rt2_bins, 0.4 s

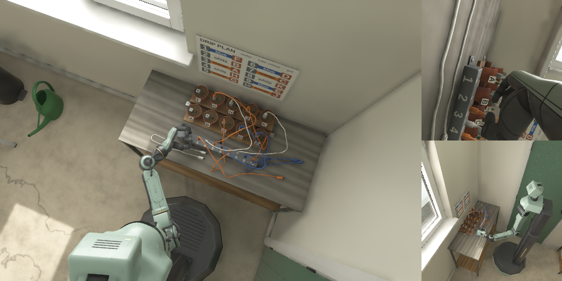R 547 86 84, 45 -83 -34, 89 44 10, 13, tips 22 34 129, 23 79 131, 8 52 89, -13 49 80. Base. Camera 231 -148 1519, 22 10 -97, 38 -92 0

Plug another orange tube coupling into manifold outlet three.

0 129 122 153 154 96 91 227 128 128 128 128 128 128 128 128 128 128 128 128 128 128 128
